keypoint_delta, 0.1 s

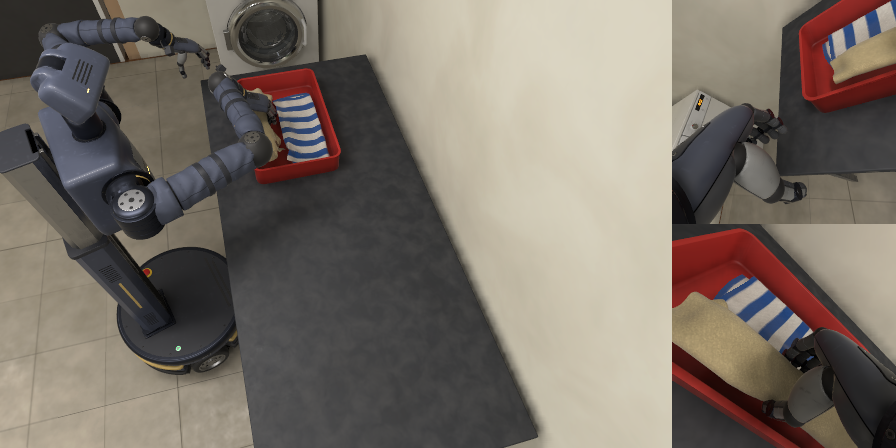R -247 1141 1154, 0 100 0, 94 0 35, 45, tips 18 12 124, 20 72 126, 3 71 126, -12 69 121, -28 85 110. L -481 1070 1318, 0 100 1, -80 0 -60, 70, tips 15 -4 125, 21 -90 126, 4 -90 125, -13 -90 122, -27 -90 109. Base. Camera 2082, 1 84 54, 100 -1 0

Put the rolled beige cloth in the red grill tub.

R503525501514499505487499495t501545487i499473492m501483494r500495499 L499500500505500503497500498t500500500i500501500m500500500r500500500l500499500 B500500500
